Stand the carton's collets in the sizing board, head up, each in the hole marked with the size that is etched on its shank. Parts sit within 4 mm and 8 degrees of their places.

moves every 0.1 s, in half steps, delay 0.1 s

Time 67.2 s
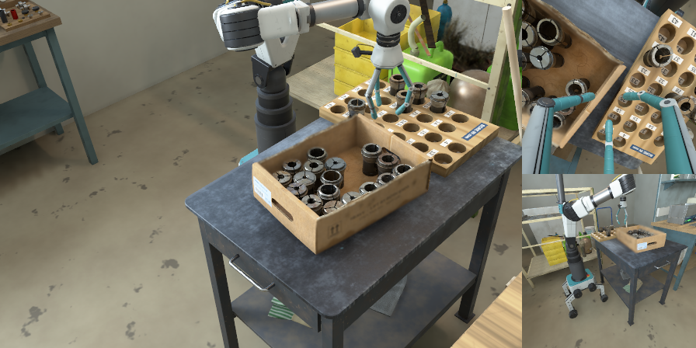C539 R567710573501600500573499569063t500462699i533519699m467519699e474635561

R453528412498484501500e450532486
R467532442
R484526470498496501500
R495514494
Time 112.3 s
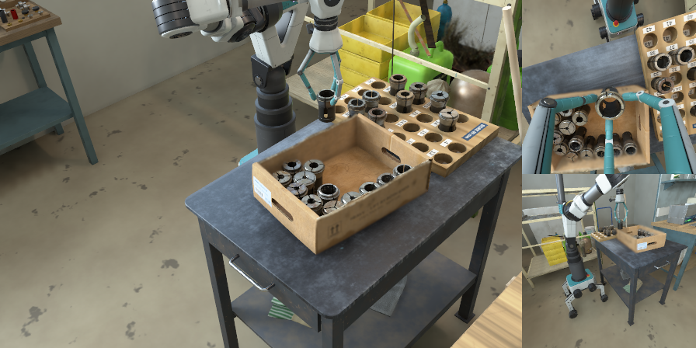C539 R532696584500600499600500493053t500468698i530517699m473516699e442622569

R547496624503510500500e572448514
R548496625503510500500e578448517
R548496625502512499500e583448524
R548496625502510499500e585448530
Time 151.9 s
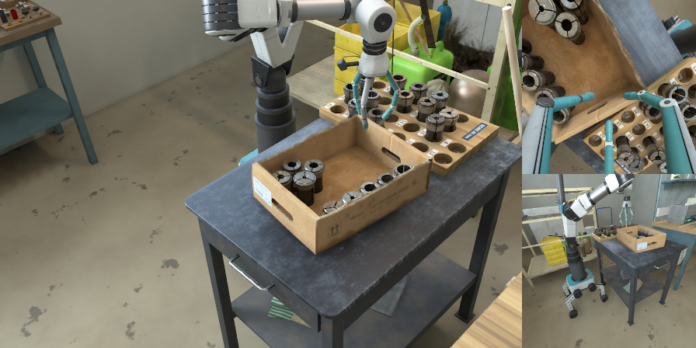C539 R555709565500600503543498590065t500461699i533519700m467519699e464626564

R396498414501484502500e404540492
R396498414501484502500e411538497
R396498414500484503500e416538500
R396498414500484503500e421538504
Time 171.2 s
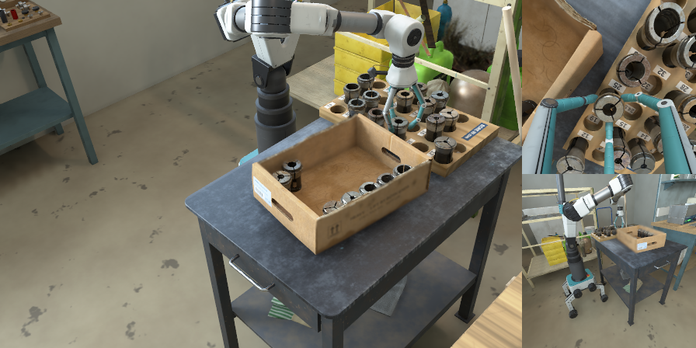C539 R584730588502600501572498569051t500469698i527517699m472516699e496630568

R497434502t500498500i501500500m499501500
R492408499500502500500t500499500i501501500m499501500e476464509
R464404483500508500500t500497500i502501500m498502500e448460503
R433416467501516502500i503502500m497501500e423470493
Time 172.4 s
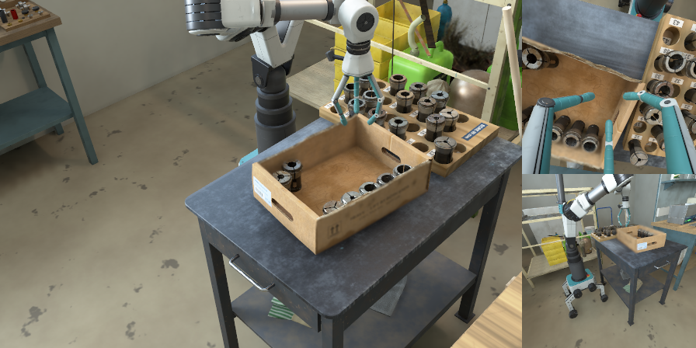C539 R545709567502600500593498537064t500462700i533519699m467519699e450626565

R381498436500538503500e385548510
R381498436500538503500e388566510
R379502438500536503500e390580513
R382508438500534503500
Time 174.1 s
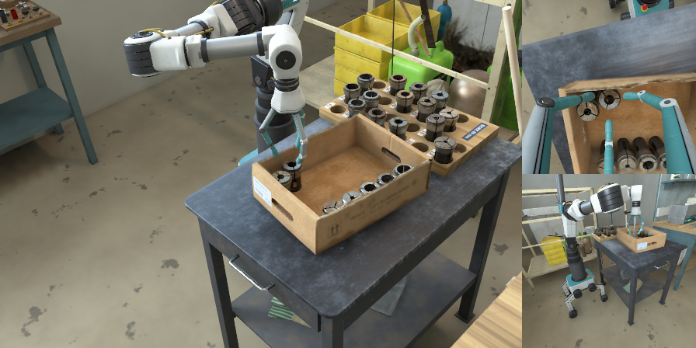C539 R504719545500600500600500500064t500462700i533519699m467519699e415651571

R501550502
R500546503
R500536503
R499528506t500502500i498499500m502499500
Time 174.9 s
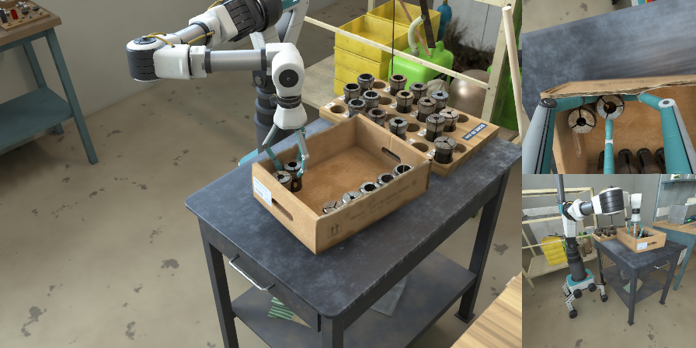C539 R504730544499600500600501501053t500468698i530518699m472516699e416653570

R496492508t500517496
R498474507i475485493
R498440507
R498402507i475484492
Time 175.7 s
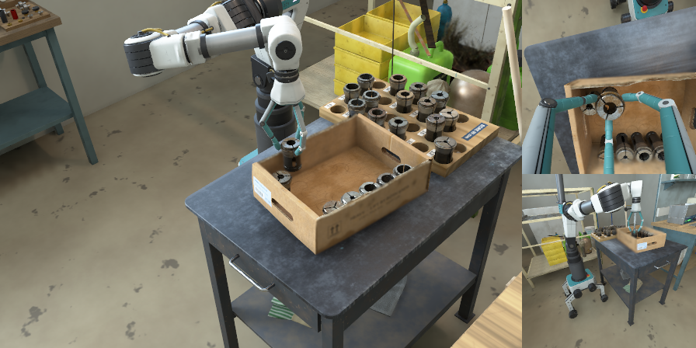C539 R505706545501600499600499503052t500469698i529517699m472516699e417648570

R583420554501462502500e570428482
R600450561500458500500e580432482
R607474568500456500500e588442482
R612486570500454500500e592448483
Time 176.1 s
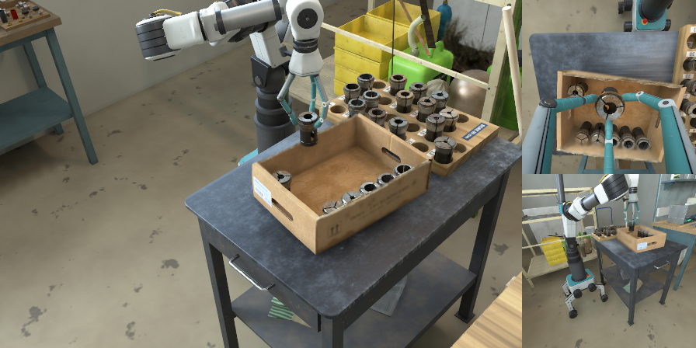C539 R521696555500600499596500527052t500469698i529518699m472516699e431635567

R612492570502454499500e596456485
R613494571502454499500e603462488
R612494570502454499500i476484492m523488493e605468491
R612496570502454499500e603472495
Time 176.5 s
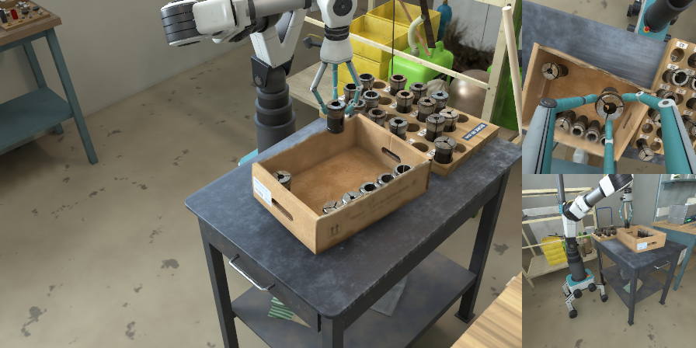C539 R540696566499600500585501552052t500469698i529517699m473516699e449627565

R612494570500454497500e607476499
R610496571500454497500e611480504
R610494571499454498500e611484509
R611494573500454500500e615488513
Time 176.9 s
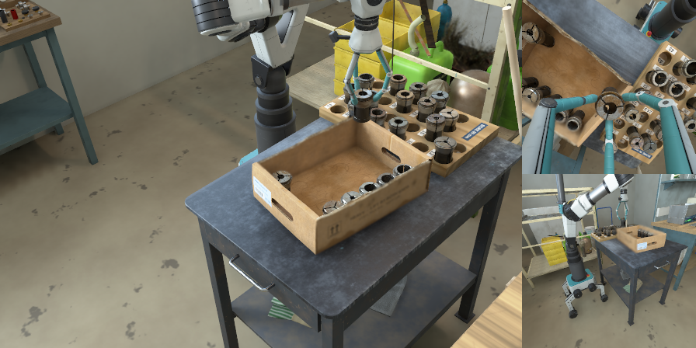C539 R560696577500600500568500573052t500469698i530517699m473516699e469623566

R613494571500452500500e616494518
R612494570502454499500e614500522
R612498570500456497500e612506526
R612502570500460497500e615510532
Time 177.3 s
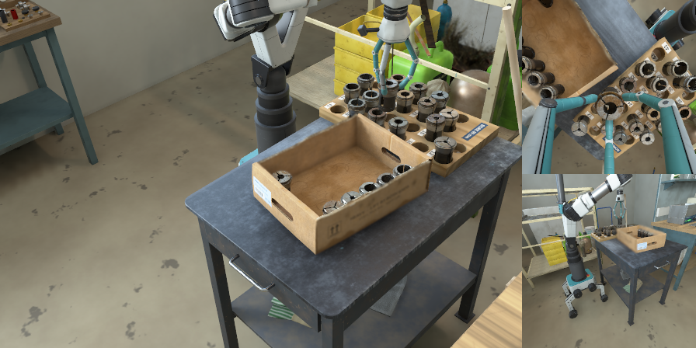C539 R579696589499600501545500589052t500469698i530517699m473516699e490621570

R603512566499470498500e606514534
R589522557499480498500e592516532
R558526541e562518520
R530522522e535516508
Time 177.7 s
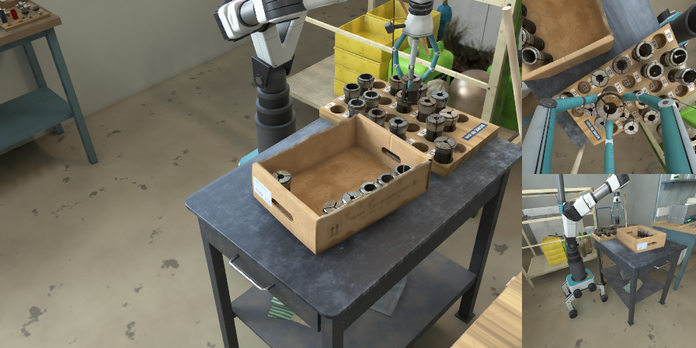C539 R595700599499600500532500595052t500469698i530517699m473516699e507623575

R510512510e512514498
Re502504499
hold
hold
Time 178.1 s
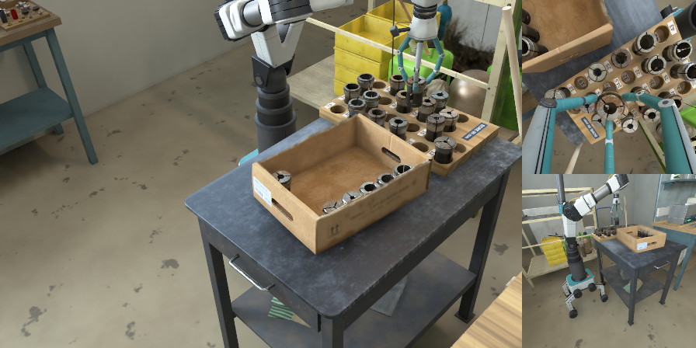C539 R597702599500600500531500595052t500469698i530517699m473516699e508624576

hold
hold
R500510503
R500530503
R500562503
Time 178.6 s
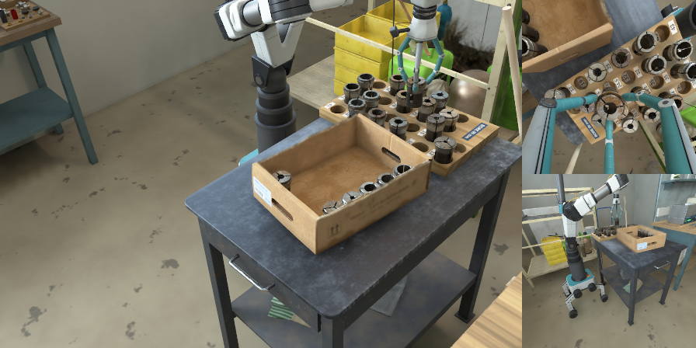C539 R597704600500600500531500595052t500469698i530517699m473516699e508625575

R501586502e513544484
R501590502
R501580504500498500500
R501562504e509530493
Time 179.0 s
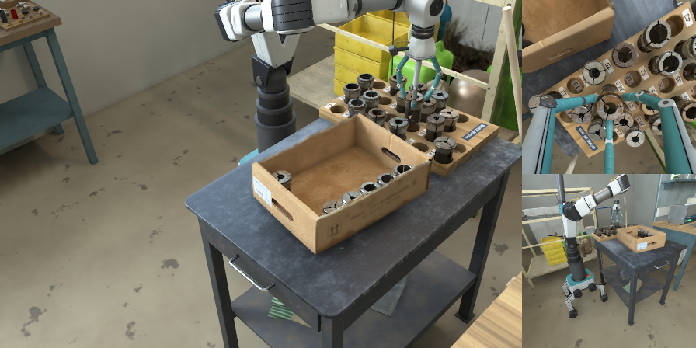C539 R597719599500600500531500595052t500469698i530517699m473516699e510633573

R499548506
R500540503
R498536504
R500522503
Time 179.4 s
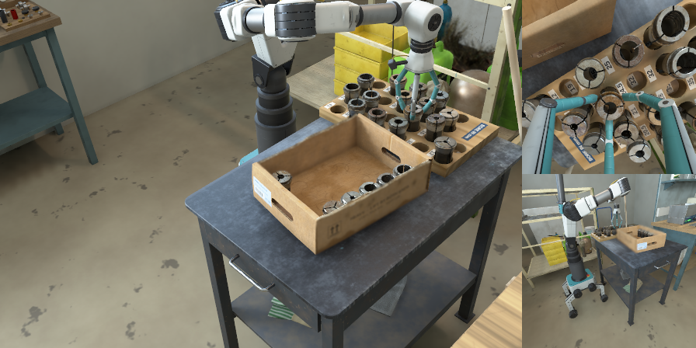C539 R597728599500600500531500595052t500469698i530517699m473516699e511636572

hold
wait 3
R498500501t500512498i481488495m517490496
R498498501500502500500t500504499i493496499m506497499
R498488501t500499500i501500500m499500500
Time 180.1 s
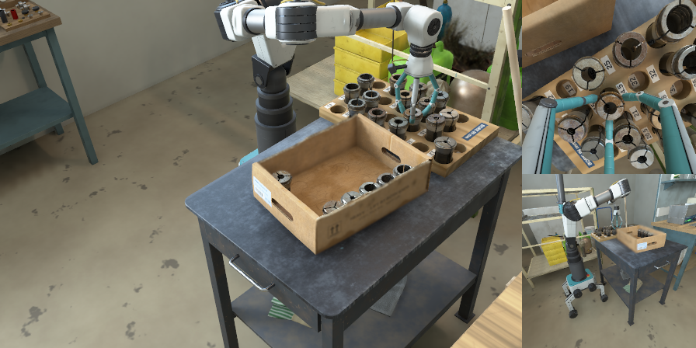C539 R597729600500600500531500595052t500469698i530517699m473516699e511637572

R500470503t500499500i501500500m499501500
R500440503t500498500i502500500m499501500e493470508
R494412499t500498500i501501500m499501500
R472406484498498501500t500496500i502501500m496502500
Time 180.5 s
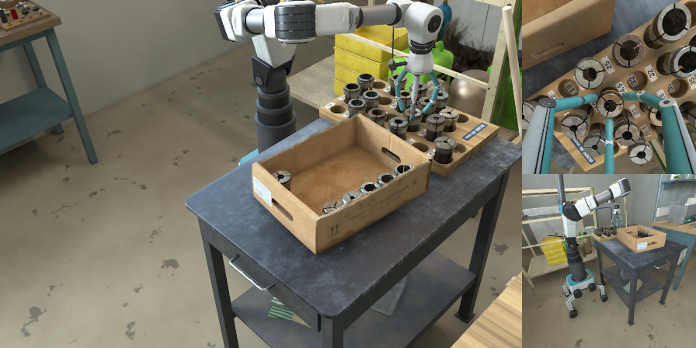C539 R597724599500600500532500595057t500467698i532518699m471517699e510633573

R444414465498496501500t500496501
R415438445498494501500t500496501m497501500e408478468
R399460434501492502500e396490462
R391480431500490503500e391502462
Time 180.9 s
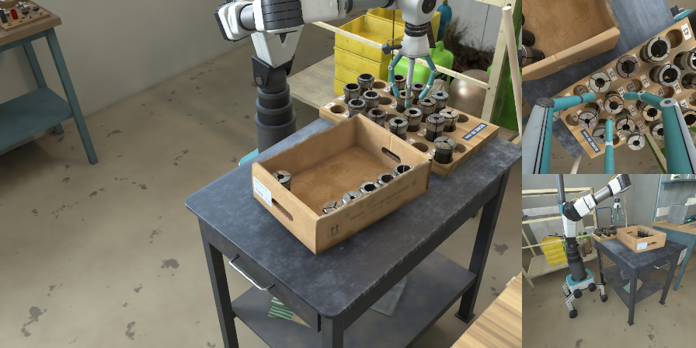C539 R587710593500600499529500596064t500462699i533519699m467519699e496628568

R390492429500490503500e386514463
R392496428500488503500e388518469
R390498429500488503500e388522474
R390498429498488504500e387524480
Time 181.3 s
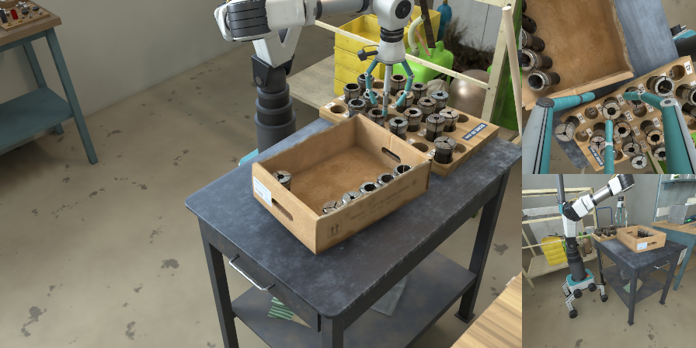C539 R568709580499600500523500597064t500461699i533519699m467519699e476630563

R390498429498490504500e389526486
R389496427498490504500e390532490
R390498429500488503500e389534496
R390498426500488503500e393538501
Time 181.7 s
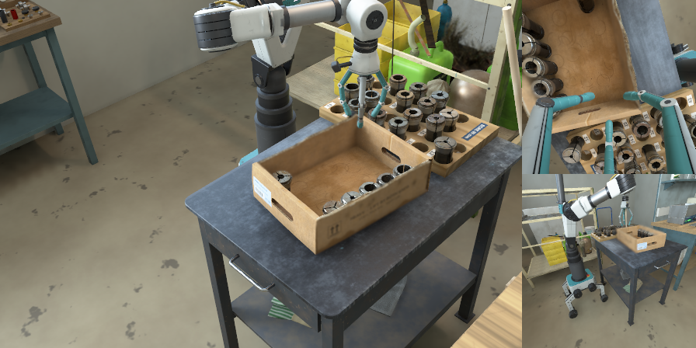C539 R549709567498600499517501599064t500461699i533519699m467519699e456635561

R390498429497488502500e394536508
R390498429497490502500e399540511
R390498429498488504500e404542515
R392498428500488503500e410544518
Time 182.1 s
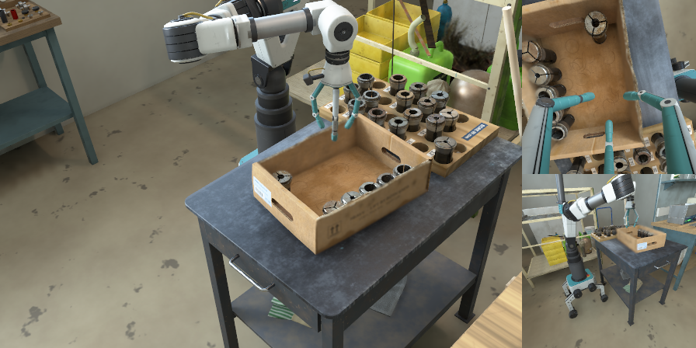C539 R529709554497600499510502600064t500461699i533519699m467519699e438641563

R390498429498488501500e415544522
R390504429497490502500e416544526
R393508429497492502500
R405518438
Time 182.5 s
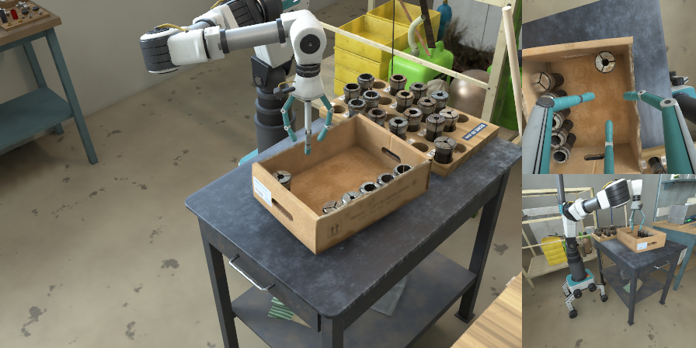C539 R510710541497600498503502600064t500461699i533519699m467519699e423649567

R421528448500496503500
R448532467
R472526484
R489514496
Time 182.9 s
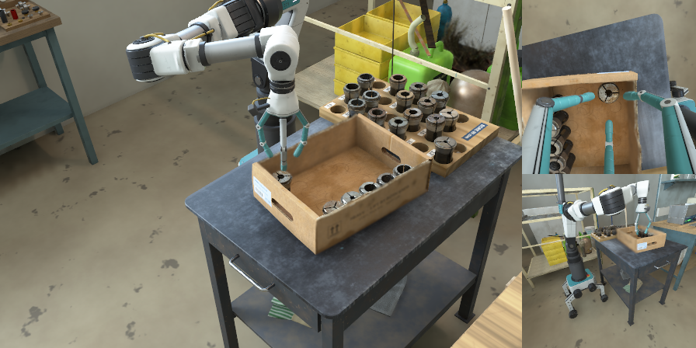C539 R497714532496600498500502600064t500461699i533519699m467519699e416654570

hold
hold
R502498503
hold
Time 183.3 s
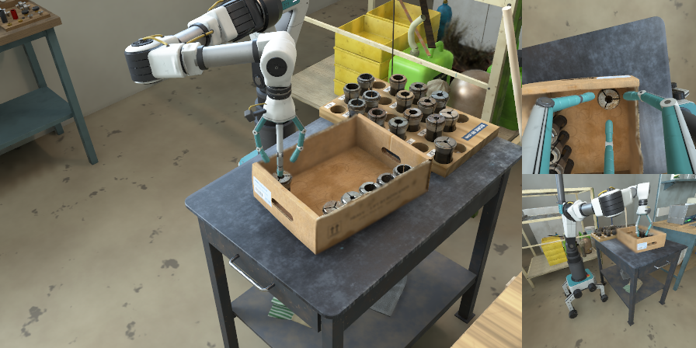C539 R496716532496600498500502600064t500461699i533519699m467519699e416655570

hold
hold
R500504503
R500514503
R500532503499500498500
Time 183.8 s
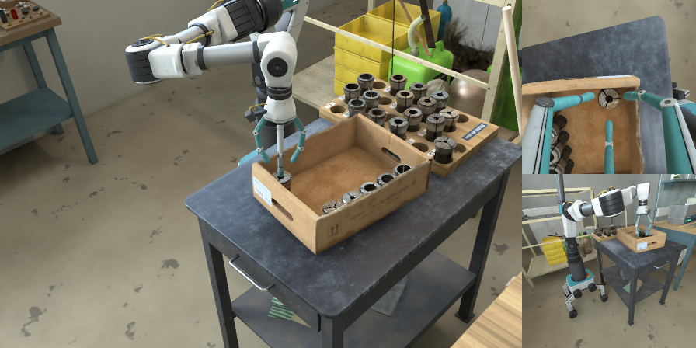C539 R497717532496600498500502600064t500461699i533519699m467519699e416655570

R500546503
R501550504
R502544503
R502534503
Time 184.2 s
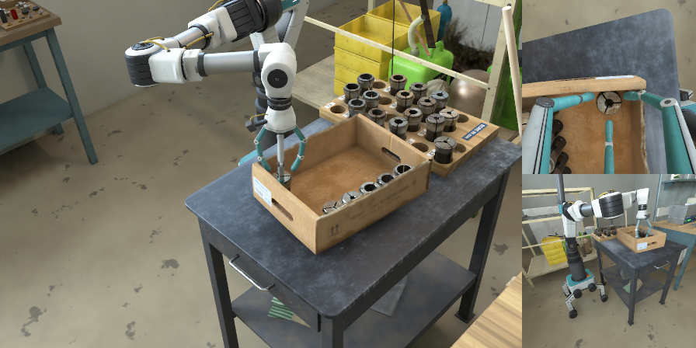C539 R497725532496600497500503600064t500461699i533519699m467519699e415657570

R500526503t500502500i498499500m501499500
R500518503t500504500i495498500m505497500
R498516504t500507499i491497499m509495499
Rt500506499m508495499
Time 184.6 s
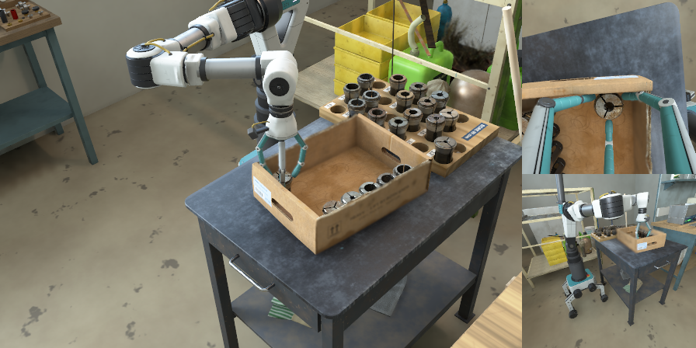C539 R497729532496600497500503600055t500465699i530516699m472516699e415658570

Rt500500501i500501500m498501500
Rt500499501i502501501
R500500503t500501500i500500501m500501500
Rt500508498i491495498m510495498
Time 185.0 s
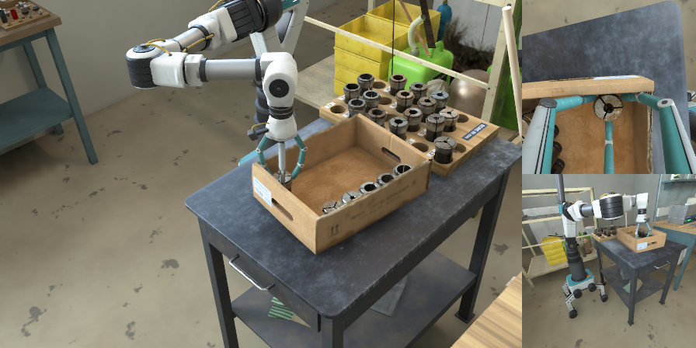C539 R497730532496600497500503600056t500465700i529516700m470517699e415659570

R500498503t500514497i483491495m518490496
R500486503t500514497i482491495m517490496
R500468503t500516496i480489494m519488495
R500436503t500517496i479488494m520488494e500484500
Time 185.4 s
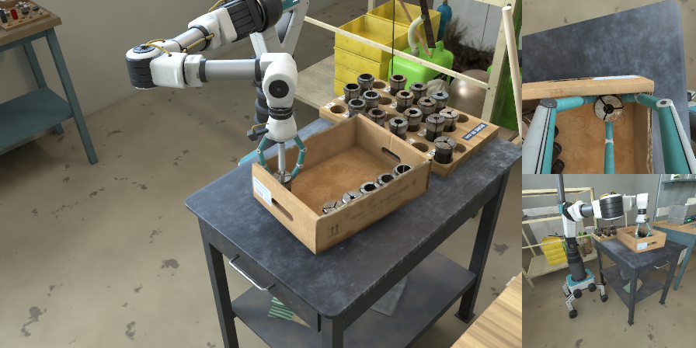C539 R497729532496600497500503600050t500468699i527515699m473516699e415659570

R500406503t500518496i478487493m522487493e507476502
R502376503t500518496i477486493m524486493e510466500
R505368506498502501500t500519495i475485492m525485492e515464496
R528370513498508501500e536454487
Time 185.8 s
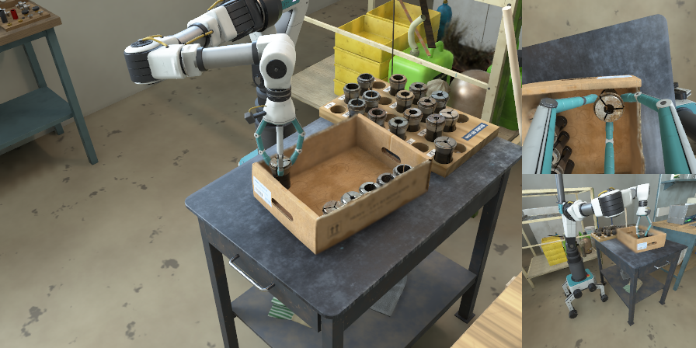C539 R497712532496600497501503600049t500469698i527515699m474516699e416654570

R554386526500514500500e552446482
R585418540501520502500e571438477
R607446548501524502500e583440475
R619472554500528500500e591444476
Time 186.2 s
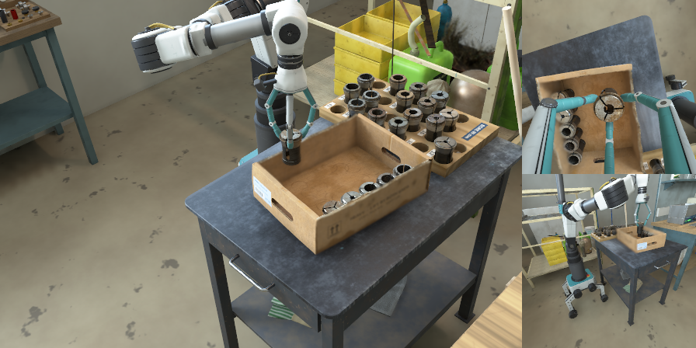C539 R509697537495600498511503599049t500469698i527515699m474516699e427643567

R623484555502528499500
R624492557502528499500
R623494555502528499500
R623494555500528497500i475484492m525484492e601462492
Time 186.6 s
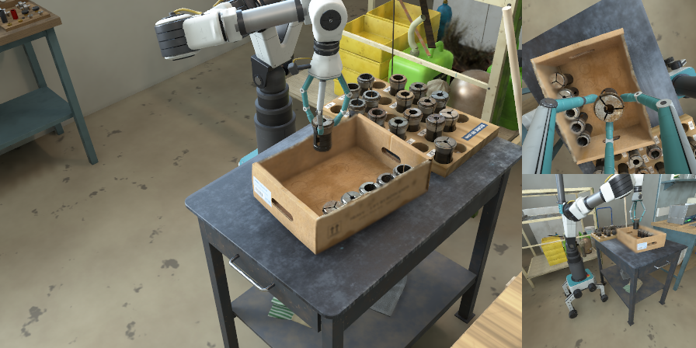C539 R530696546495600499528502596049t500469698i527515699m474516699e445635563

R623492555500528497500e604466496
R623494555499528498500e607466502
R623494555499528498500e612472506
R623494555499528498500e614474512
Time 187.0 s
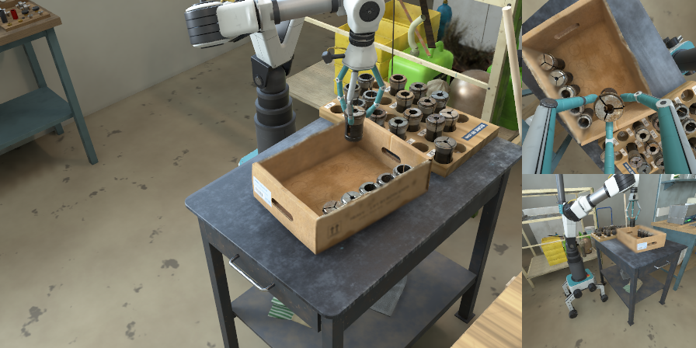C539 R552696554495600500543502590049t500469698i527515699m474516699e464628563

R622492557500528497500e615480516
R623494555500526497500e619486521
R623496555500526497500e615490526
R623498555499526498500e617496532
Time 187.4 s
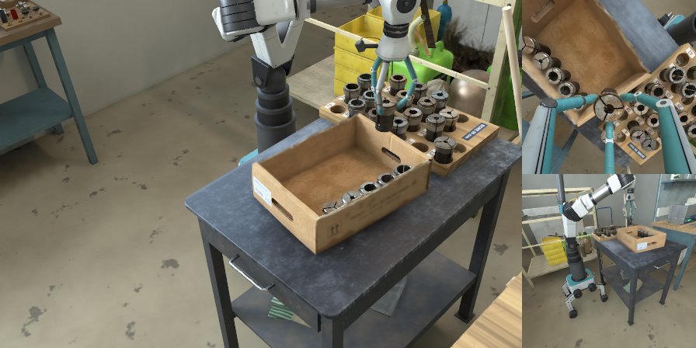C539 R574695563496600501558502582049t500469698i527515699m474516699e485625567

R619502556499524498500e617498538
R608512549499518498500e604510535
R590520543e588516530
R559524530e558520518
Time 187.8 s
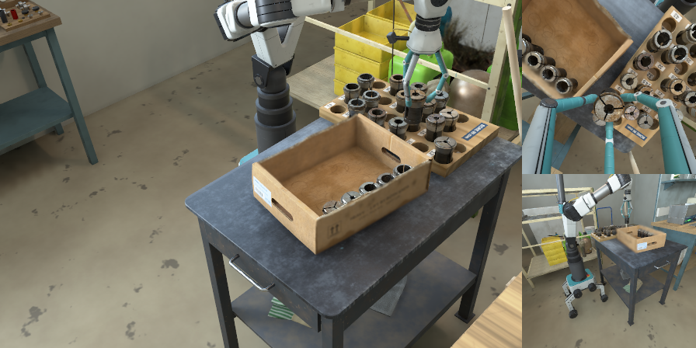C539 R593698572496600501567502575049t500469698i527515699m474516699e503625573

R532520515e530514509
R511512507
hold
hold
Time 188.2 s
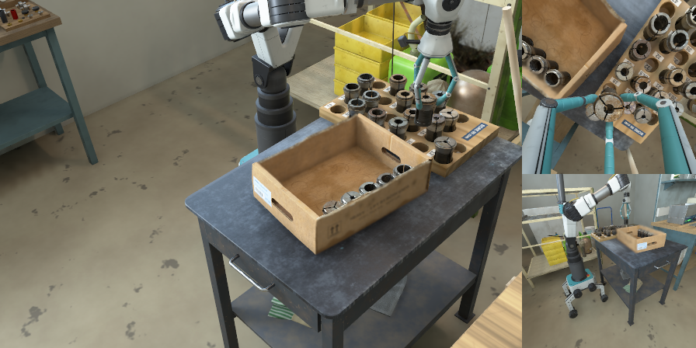C539 R597702573497600501567502574049t500469698i527515699m474516699e507627574

hold
hold
R498508504i475485492m525484491
R498528504
R498562504500502497500
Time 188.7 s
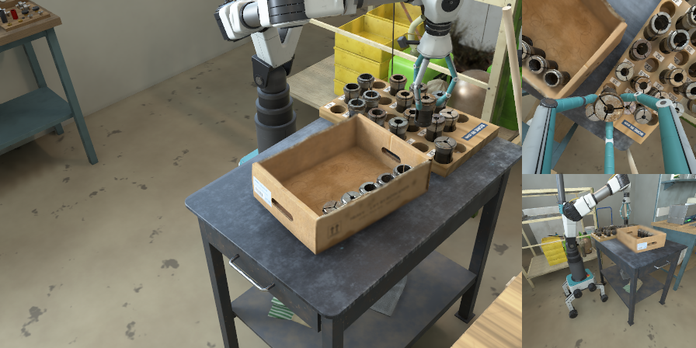C539 R597703573497600500567502574049t500469698i527515699m474516699e507628573

R498586504e499544480
R498592504e502542483
R498580504e507534489
R501562504
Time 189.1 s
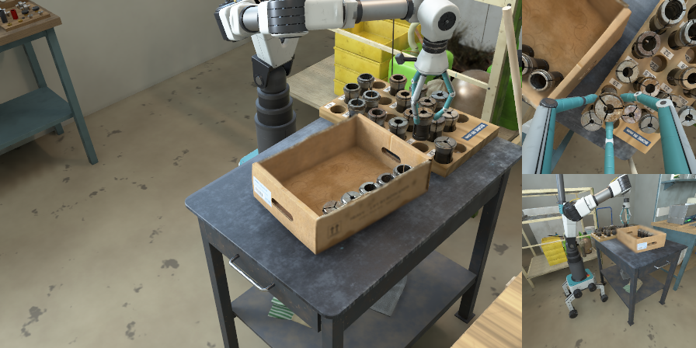C539 R597718573498600501567501574049t500469698i527515699m474516699e507634571

R499550506
R500542503
R500534503
R500520503
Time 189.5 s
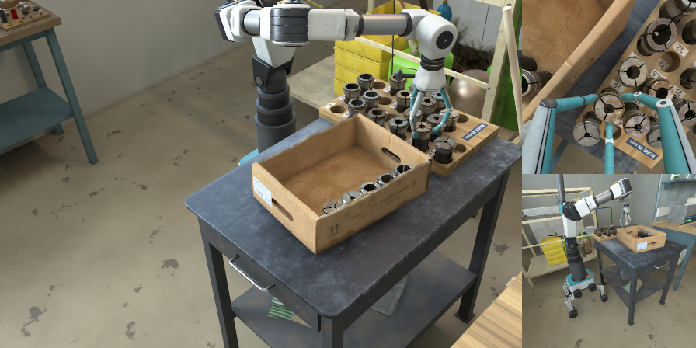C539 R597727574498600501567501574049t500469698i527515699m474516699e508638569

hold
hold
hold
hold
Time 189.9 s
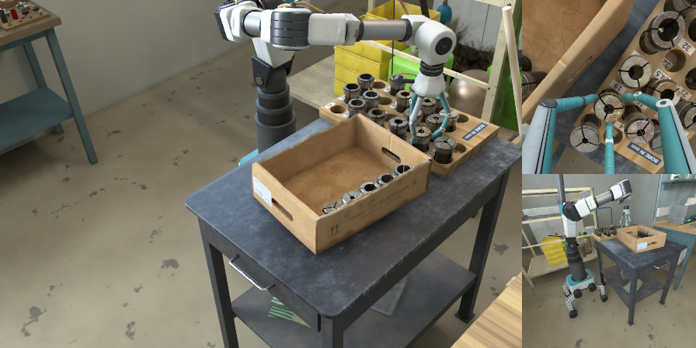C539 R597730574498600501567501574049t500469698i527515699m474516699e508639569

hold
R498498504t500509498i487492497m513491496
R498496504500498500500t500499500i500500501m500500501
R498484504i501500500m499500500
R500468503t500499500i501501500m499501500
R500434503t500499500i502501499m499501499e496472508
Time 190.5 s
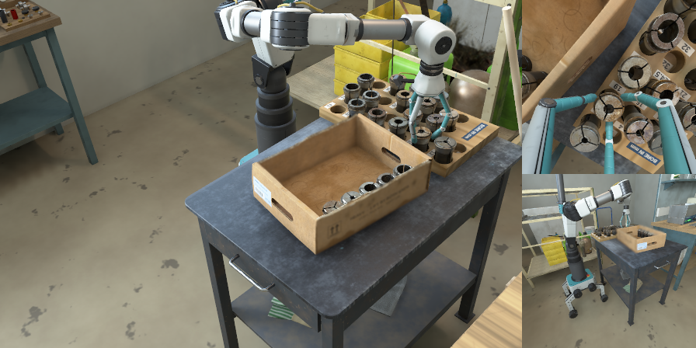C539 R597728574498600501567501574056t500466699i529516700m470518700e508639569

R496406498t500501499i499500499m502499499e492456512
R477396480497498500500t500495500i505503500m496502500
R454406455496496498500t500494501m494503501
R428432429496494495500
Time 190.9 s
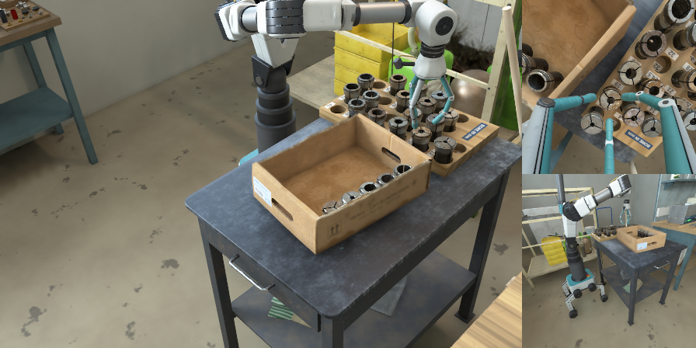C539 R594712570499600500566501575063t500462699i533519699m468519699e503631570

R413456413494492492500t500498501e397496464
R404480405494490492500t500499500i501501500e390504465
R403490403493490491500e387512467
R403496403494490492500e386518473
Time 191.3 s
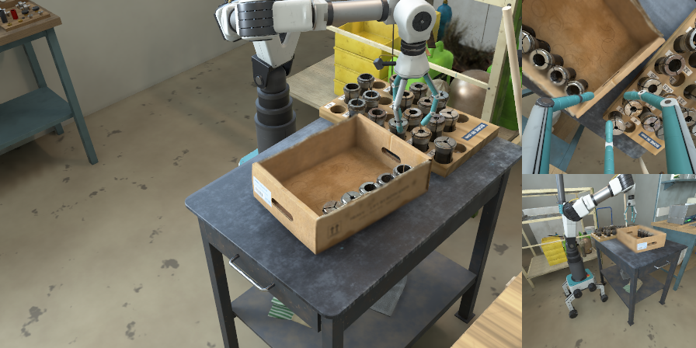C539 R579707554504600496562500578068t500460699i535520699m466520700e484630564

R403498403493490491500e390528475
R403498403493488491500e394526482
R403498403493488491500
R402498402494490492500
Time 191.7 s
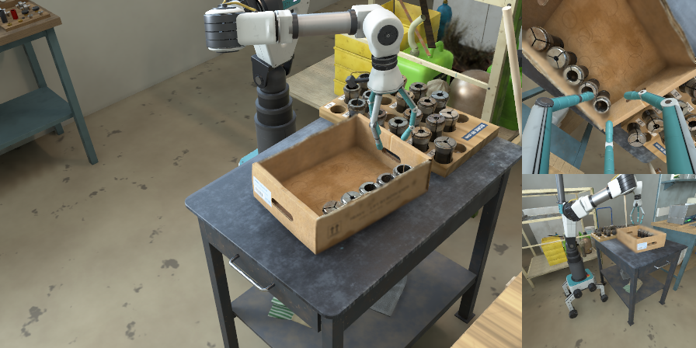C539 R562707536510599493557500582068t500460699i535520699m466520700e464634561

R402498402494490492500
R402500402495490491500e413534500
R402498402494490489500e418530503
R402500402494490489500e425530506
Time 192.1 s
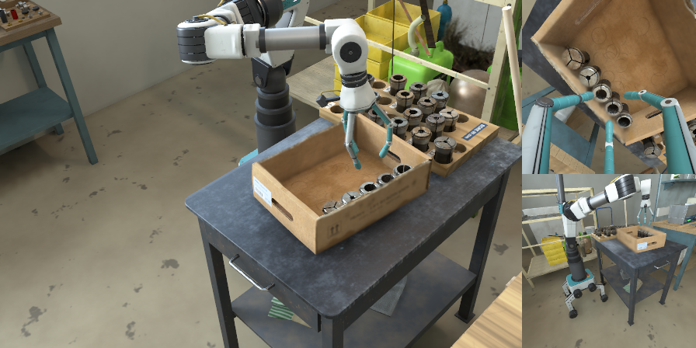C539 R545707519516598491551499586068t500460699i535520699m466520700e448640561

R404506405494490492500
R413518413495494494500
R427530428496496495500
R451532452
